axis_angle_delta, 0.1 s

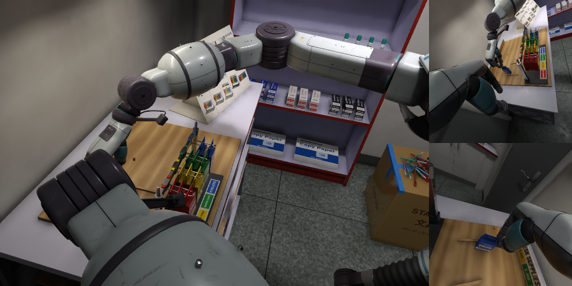R 876 85 107, 1 5 -100, 43 90 5, 0, tips 21 49 154, 25 68 155, 9 54 93. L 711 332 253, 0 0 -100, -57 82 0, 11, tips 21 -36 153, 23 -81 155, 9 -54 93. Base. Camera 482 660 756, 16 -78 -60, -96 -26 8

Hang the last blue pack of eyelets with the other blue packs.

right position: 0.0 0.0 0.0; rotation: 0.62 -0.01 -0.79 0.3; gripper: 0.0; thumb: 0.1 0.9 -0.4; index: 0.1 -0.8 -0.3; middle: 0.0 -0.1 -0.3
left position: 0.0 0.0 0.0; gripper: 1.2; thumb: 0.0 0.0 0.0; index: 0.0 0.0 0.0; middle: 0.0 0.0 0.0
base: 0.0 0.0 0.0
